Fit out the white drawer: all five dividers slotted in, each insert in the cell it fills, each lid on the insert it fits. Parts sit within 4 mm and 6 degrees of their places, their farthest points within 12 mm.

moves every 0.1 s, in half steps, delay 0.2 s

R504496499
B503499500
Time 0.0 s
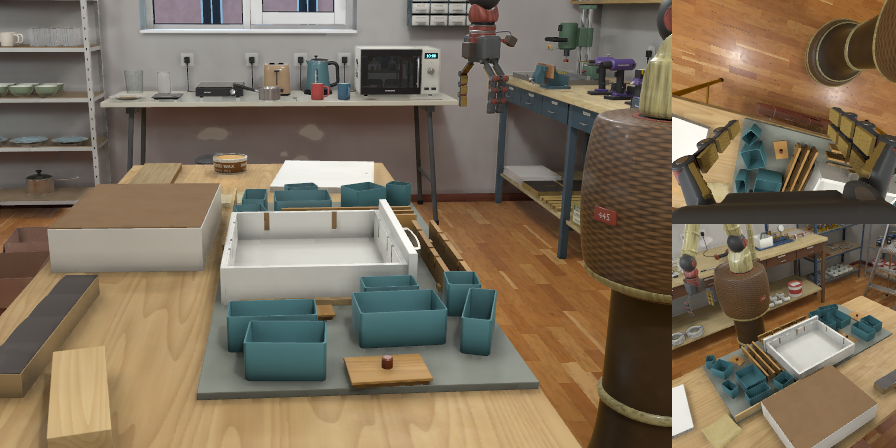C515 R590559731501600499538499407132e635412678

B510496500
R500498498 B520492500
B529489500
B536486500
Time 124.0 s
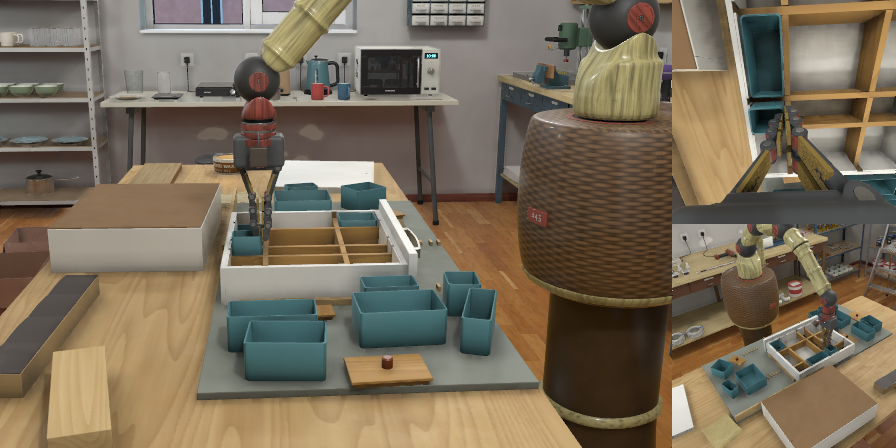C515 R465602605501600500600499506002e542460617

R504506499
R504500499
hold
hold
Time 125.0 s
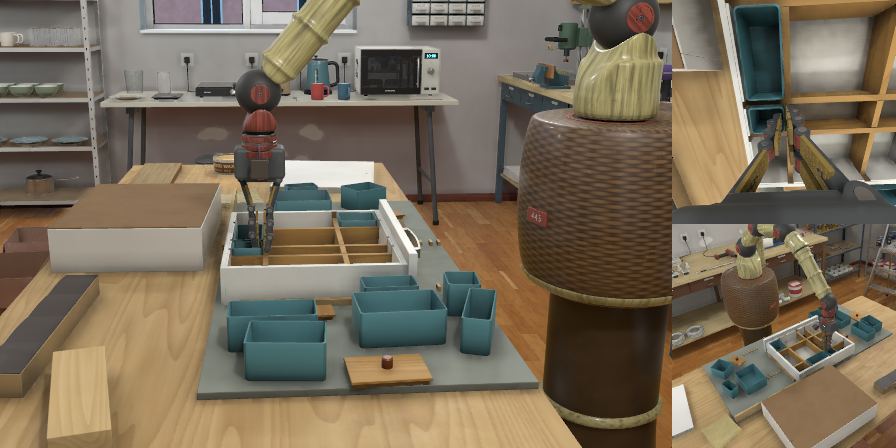C515 R465605605500600500600499506014e541462617

R502494502
R502478500
R505460493500500500505
R513446466500502500500
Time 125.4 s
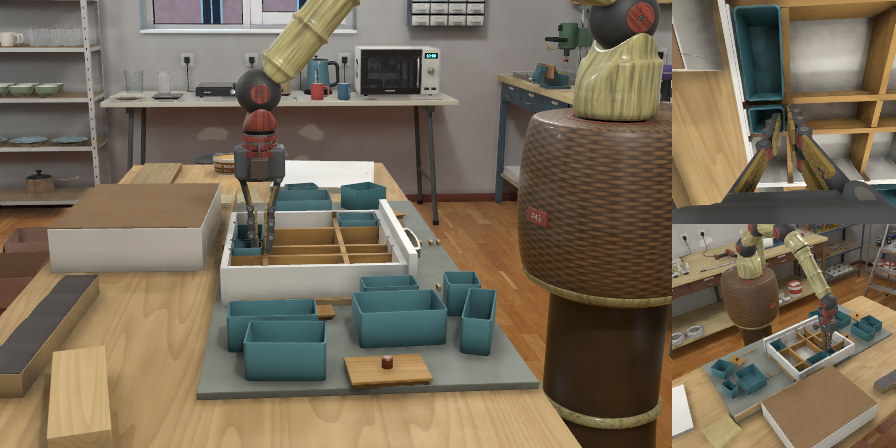C515 R465604605501600500600499506011e541461617

R525444436
R533454408500502500500
R535468396500502500500
R538482391
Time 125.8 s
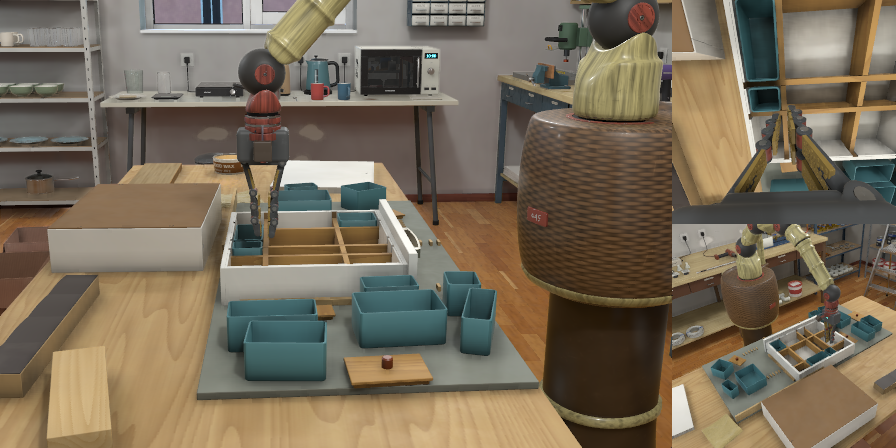C515 R469594593500600500600500505014e546454611

R534486392500502500500
R536492391
R536494393498502498500
R536498393498502498500
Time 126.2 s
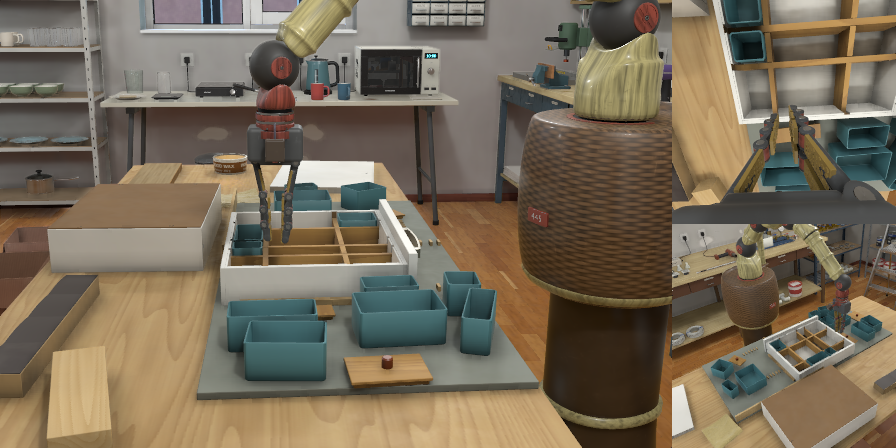C515 R476591571500600501600500504016e551452599

R534500394
R536502393500502500500
R537504395498504500500
R537506395
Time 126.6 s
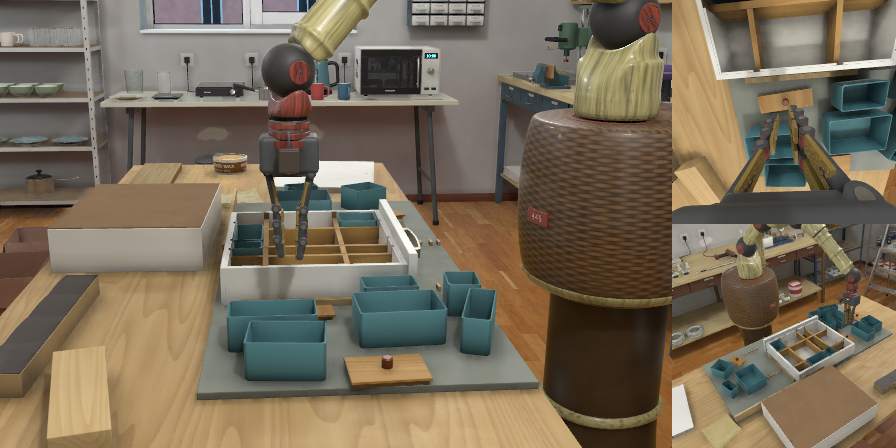C515 R483592548501600502600499502016e555455586

R535506396498502500500
R535510396
R535514398498502498500
R530516406
